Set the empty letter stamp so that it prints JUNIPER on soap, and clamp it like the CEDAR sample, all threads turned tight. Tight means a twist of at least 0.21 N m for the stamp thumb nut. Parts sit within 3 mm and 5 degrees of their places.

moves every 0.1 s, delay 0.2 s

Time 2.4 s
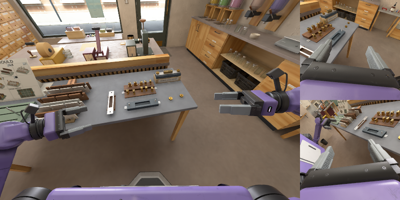C549 R560573310409532527537535586094e628596224 L433595308581530551552503415094e384618206

hold
B504500501
B515500504
B530500509
B544501513
B554501516
B561501517
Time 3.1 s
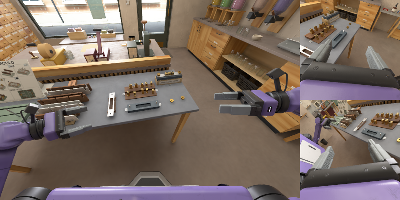C549 R560573310409532527538534586094e628596223 L433595309581530551552504415094e384618207

B563501517
B561501518
B554501516
B544501512
B531500508
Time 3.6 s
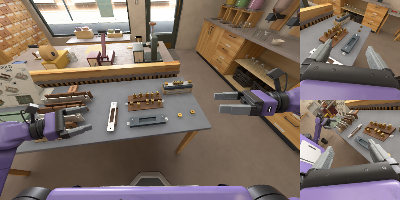C549 R560573310409532527537535586094e628596220 L433595308581530551552503415094e384618204

B516500504
hold
hold
hold
hold
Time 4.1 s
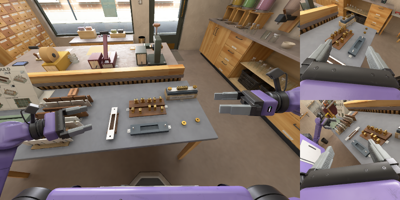C549 R560573310409532527537535586094e628596224 L433595308581530550552503415094e384618206

hold
hold
hold
R483509505501506496500
R467520515501512492500
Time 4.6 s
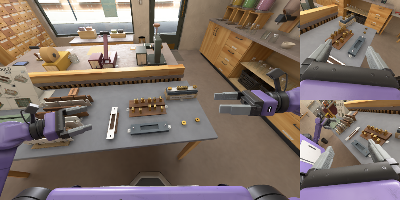C549 R560573310409532527537535586094e628596224 L433595308581530551552503415094e384618206

R457528527501516488500
R458529535501518487500
R461527542501518487500
R461527545501517488500
R458526543500516489500
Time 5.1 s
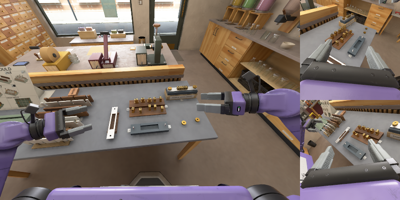C549 R548582319420543542556528578094e630591227 L433595308581530551552503415094e384618206

R453526538500516489500
R447525528499516489500
R444524519499516489500
R443525508498516489500e459440574
R445526498498517489500
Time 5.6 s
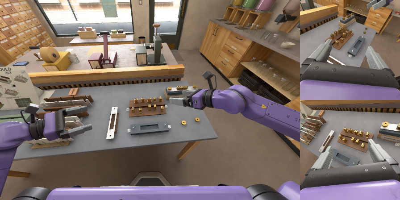C549 R529593335440556558576517562094e630568250 L433595308581530551552503415094e384618206

R451527488497518489500
R457528482496519489500
R459529489495519489500
R459528499495518490500
R468520505496513493500
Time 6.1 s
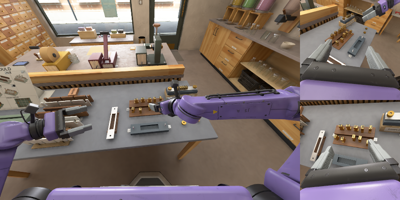C549 R509604333466567566591506540094e609545279 L433595308581530551552503415094e384618206

hold
hold
R501500499
hold
hold
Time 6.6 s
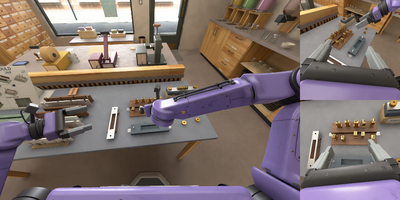C549 R499610334481572567596500527094e587538292 L433595308581530551552503415094e384618206

R499508510499487499460
R500516520498474499460
R503523527497464498460
R504526529497460498479
R504526528497459498500
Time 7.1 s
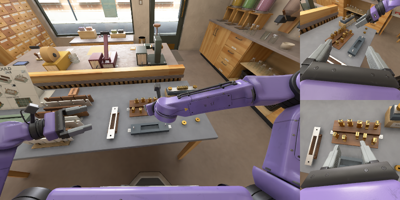C549 R499613338471573562591499542041e591541292 L433595308581530551552503415094e385618207

R502525527498460499500
R502522527499462499500
R503521526499465499500
R505520526500465499500
R506522525499463498500
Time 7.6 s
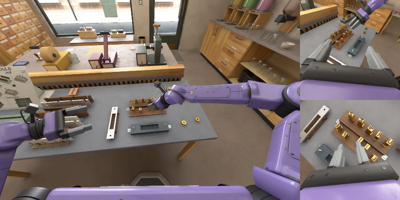C549 R500624349446577535554500584033e600552292 L433595308581530551552503415094e384618207

R506526525499462498500
R505530523500463499500
R503527517500471500500
R502518510501482500500
hold
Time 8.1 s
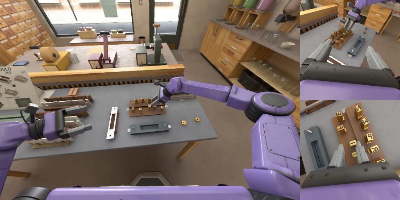C549 R502635359439579503506501600033e595569299 L433595308581530551552503415094e384618206

hold
hold
hold
R500510499500500500500
R499520499
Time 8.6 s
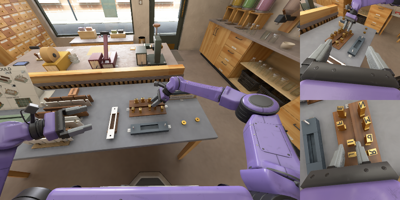C549 R503638361439579497495500600033e591574302 L433595308581530551552503415094e384618207

R499525498
R500522499500499500500
R500514500
hold
hold
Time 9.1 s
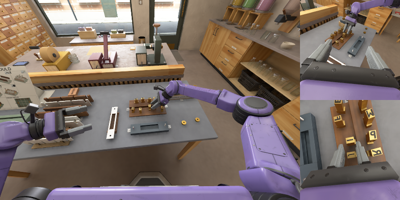C549 R503645360439579497494500600033e590577302 L433595308581530551552503415094e384618206

hold
R500500500500500500467
hold
hold
hold
hold
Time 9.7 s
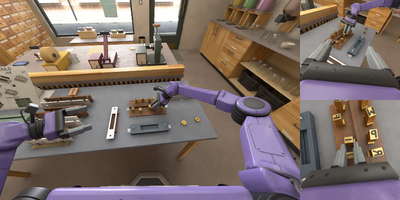C549 R502646361439579496494500600021e589578302 L433595308581530551552503415094e384618206

hold
R500488489
R500478477
R500476458500499500500
R500482444500498500500e529480483
R499490434e529482481
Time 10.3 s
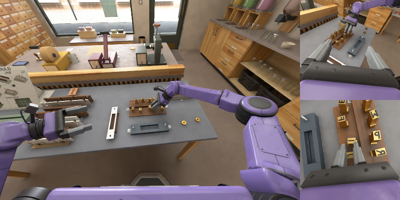C549 R502642356439579497494500600021e592576301 L433595308581530550552503415094e384618206

R499493431500497500500
R502500435
R505505443
R505507462499498501500
R503504480
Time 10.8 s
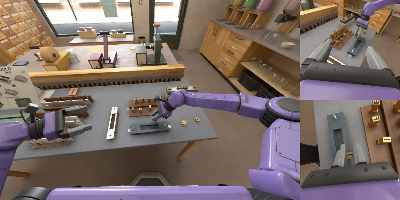C549 R503639330439579496492499600021e604569293 L433595308581530550552503415094e384618206

hold
hold
hold
hold
R501501499500501499500
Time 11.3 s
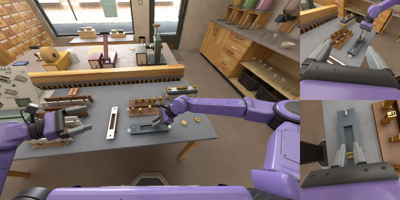C549 R503640323438579494490500599021e607569290 L433595308581530551552503415094e384618206

R503502499
R503503499
R502504500
R501505500
R500505500
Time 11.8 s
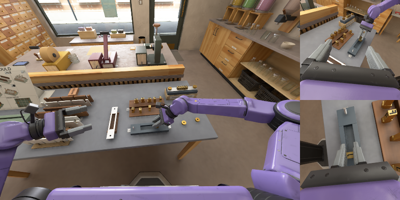C549 R504641323439579494491500600021e608569290 L433595308581530551552503415094e384618206

R500505501
R500505501
R500507501
R500509500
R500508499
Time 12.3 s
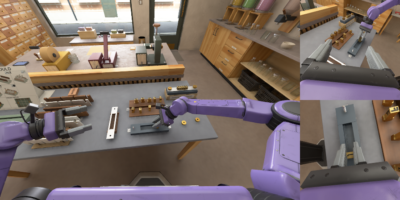C549 R504643323439579494491500600021e607570290 L433595308581530551552503415094e384618206

hold
hold
hold
R501502500500500500512
hold
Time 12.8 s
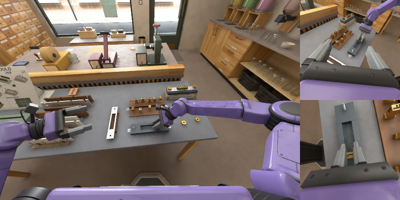C549 R504646323439579495491500600021e607571291 L433595308581530551552503415094e384618207

R500501500
hold
hold
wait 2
R501480503
R502461508500500499500
